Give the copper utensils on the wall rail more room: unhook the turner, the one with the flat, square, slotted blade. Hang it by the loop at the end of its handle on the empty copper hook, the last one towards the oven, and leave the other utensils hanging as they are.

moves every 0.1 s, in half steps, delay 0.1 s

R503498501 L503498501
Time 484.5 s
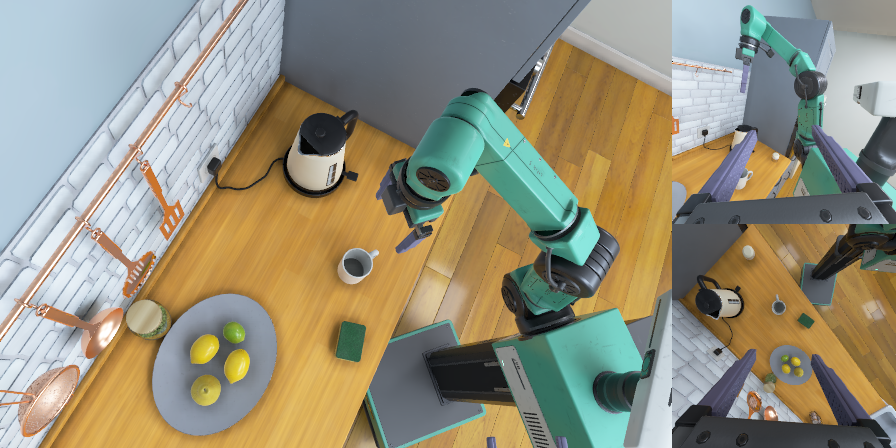C570 R551686314500600500533500406080e613662297 L595679236499507600594465504080e623739157

R501500502504498500500
R495500503511492499500e486504480
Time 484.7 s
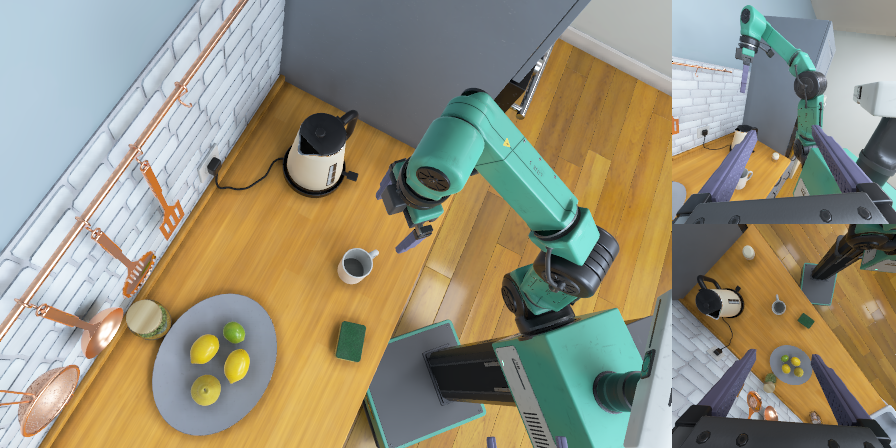C570 R551686314500600500533500406080e613662297 L595679236499507600594465504080e623738157

R488500503519486498500e478508466 L504500498
R483502506527482496500e474512457
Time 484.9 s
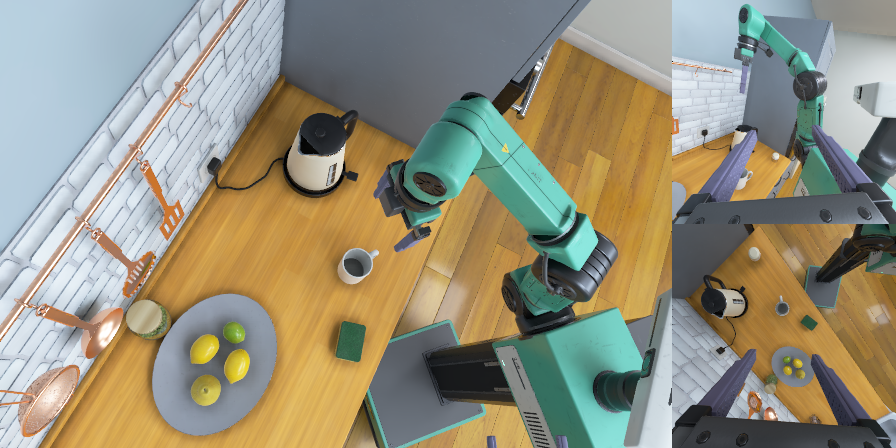C570 R550686314500600505537505407080e612662295 L595679237499507600594465504080e623738157

R480504505529478496500e475514454
R478504506531476497500e481512458
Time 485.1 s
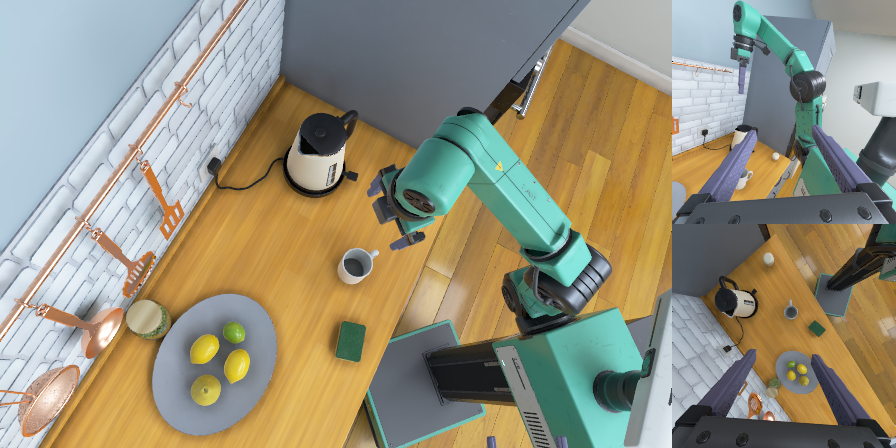C570 R547686315501599516543514411080e609663291 L595679236499507600594465504080e623739157

R477504508531476497500
R478504510529476496500
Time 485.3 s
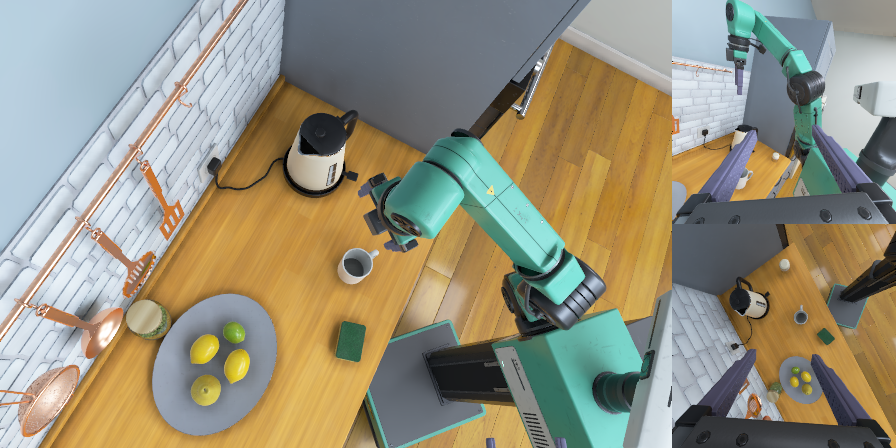C570 R545687315501596527551523417080e608665286 L595679236499507600594465504080e623739157

R476504511529476496500
R474506510529476496500
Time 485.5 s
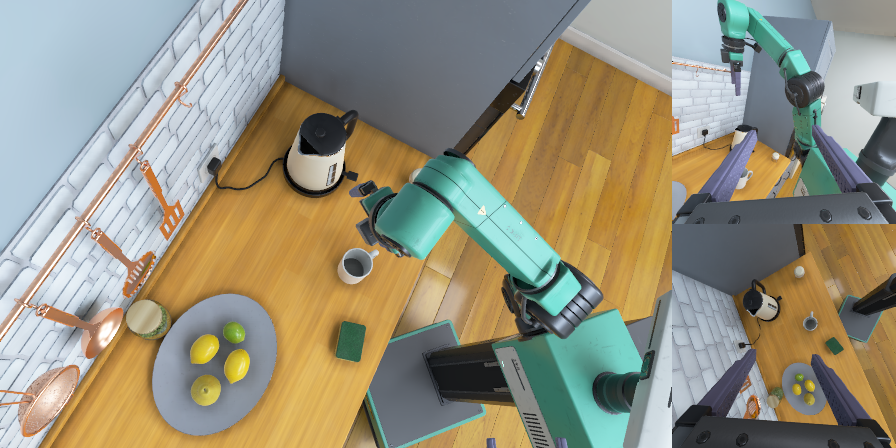C570 R542687316500593537559530425080e607666283 L595679236499507600594465504080e623739156

R472508506529476496500
R472508506529476496500
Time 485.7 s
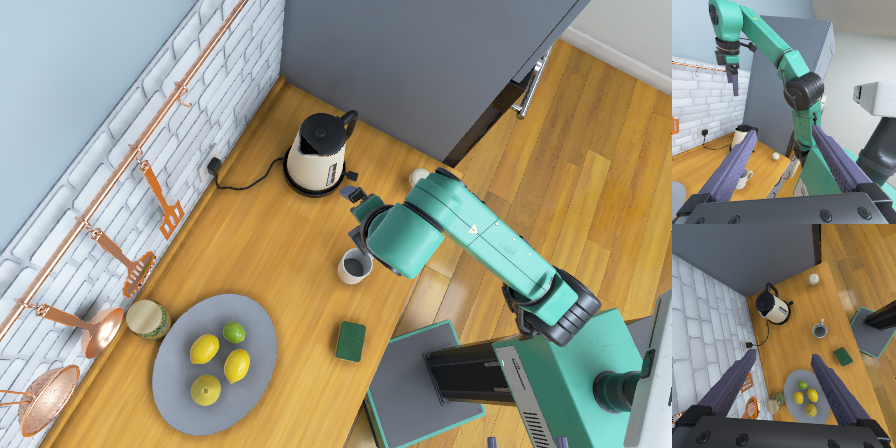C570 R539688318498589546566536434080e606667280 L595679236499507600594465504080e623739156

R471508504528476498500
R470508507527476496500
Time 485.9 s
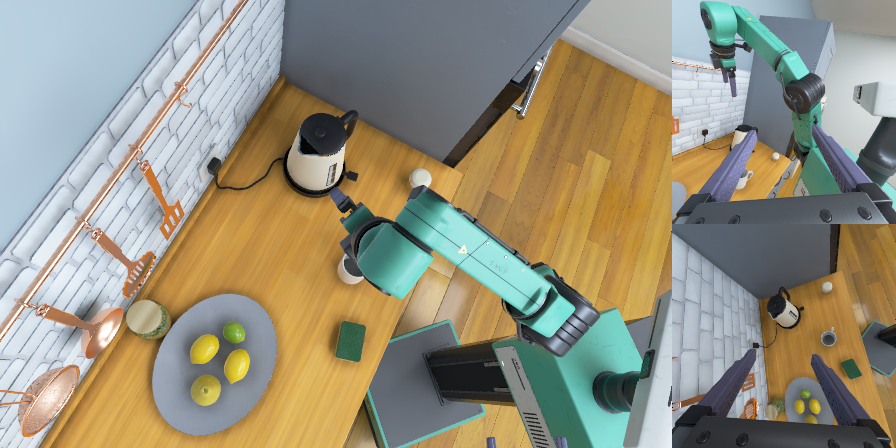C570 R535689318495583555572541444080e606668277 L595679236499507600594465504080e623739156

R470508507529474496500
R468510508527474496500e504506480
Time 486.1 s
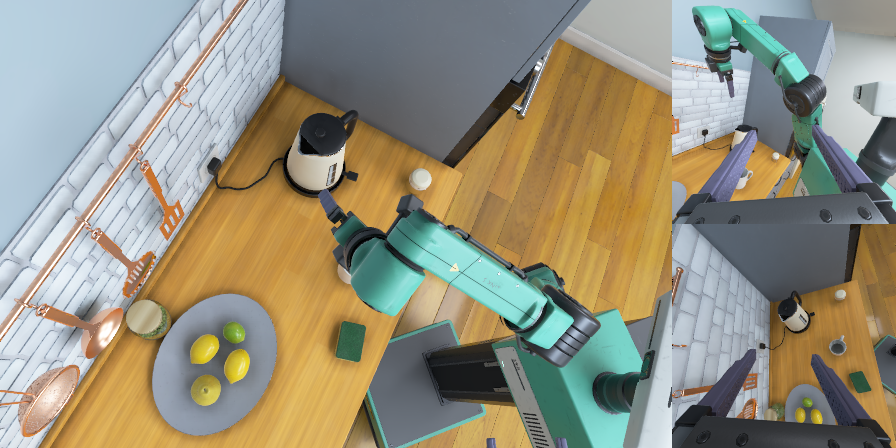C570 R532690319491577563577545455080e606669274 L595679236499507600594465504080e623739156

R468510508527474496500e506500493
R466510507527474496500e506498499
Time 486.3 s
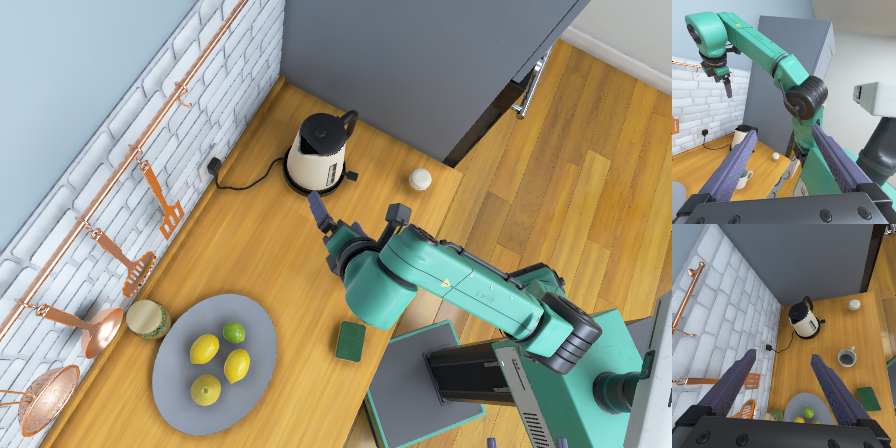C570 R528692319486571569582548468080e607670272 L595679236499507600594465504080e623739156

R464510508527474496500e504498498
R464512508527474496500e502498499
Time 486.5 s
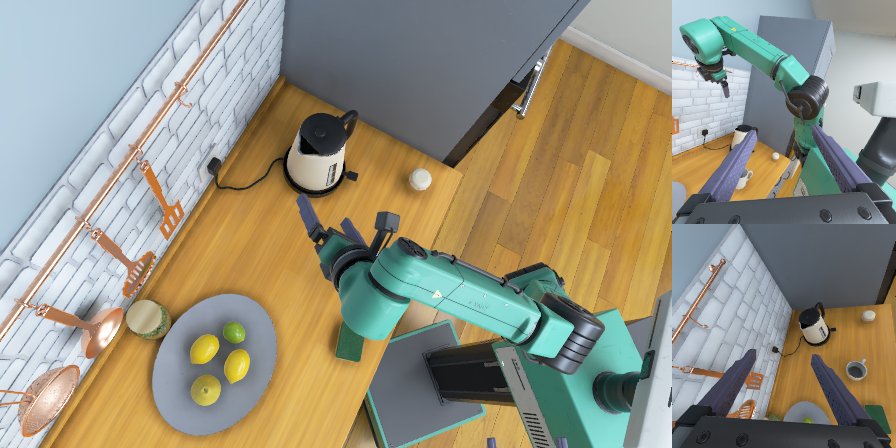C570 R524693320480564574585549481080e608669271 L595679236499507600594465504080e623739156

R463512506527474496500e502500499
R462512504527474496500e499502498
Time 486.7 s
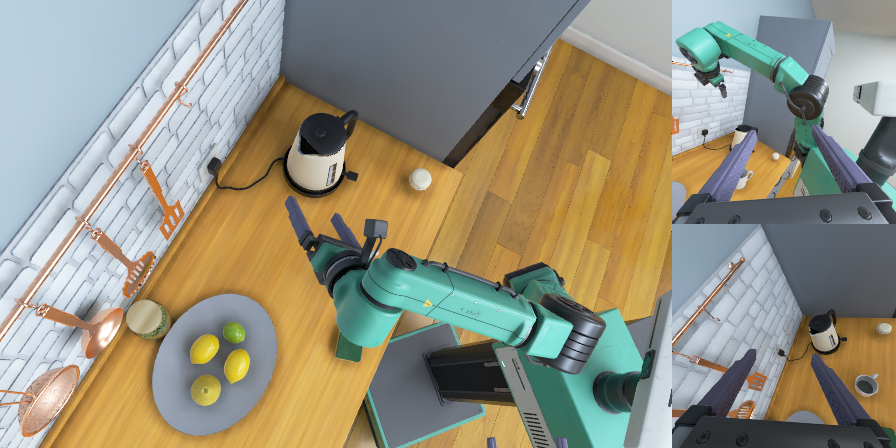C570 R520694321474557578587549494080e609669271 L595679236499507600594465504080e623739156

R460512505525472497500e498502496
R461514507524472495500e497504497
